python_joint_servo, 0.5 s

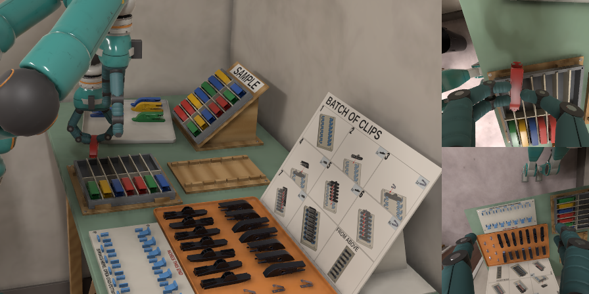R joints 130 88 -62 114 124 -112 -25, 382 -255 1112, 0 0 -100, 0 100 0, 126, tips 0 -75 146, 12 74 147, -12 74 147. L joints 134 76 -105 139 -82 69 80, 354 173 874, 1 1 -100, 100 -9 1, 13, tips 0 16 130, 12 -14 131, -12 -14 131. Torso joints 389. Base. Camera 313 -1398 1545, 21 89 -40, 98 -20 5
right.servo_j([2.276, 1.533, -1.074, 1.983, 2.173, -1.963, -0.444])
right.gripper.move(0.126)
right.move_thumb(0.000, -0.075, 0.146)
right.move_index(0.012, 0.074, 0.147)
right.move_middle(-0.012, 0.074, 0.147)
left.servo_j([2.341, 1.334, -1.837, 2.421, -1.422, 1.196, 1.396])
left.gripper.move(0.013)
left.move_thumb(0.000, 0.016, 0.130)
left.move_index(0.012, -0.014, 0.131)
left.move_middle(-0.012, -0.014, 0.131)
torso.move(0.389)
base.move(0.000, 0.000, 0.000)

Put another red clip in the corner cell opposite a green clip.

right.servo_j([2.274, 1.534, -1.075, 1.985, 2.172, -1.960, -0.445])
left.servo_j([2.337, 1.143, -1.821, 2.448, -1.463, 1.131, 1.839])
left.gripper.move(0.000)
left.move_thumb(0.000, 0.001, 0.119)
left.move_index(0.012, -0.002, 0.124)
left.move_middle(-0.012, -0.002, 0.124)
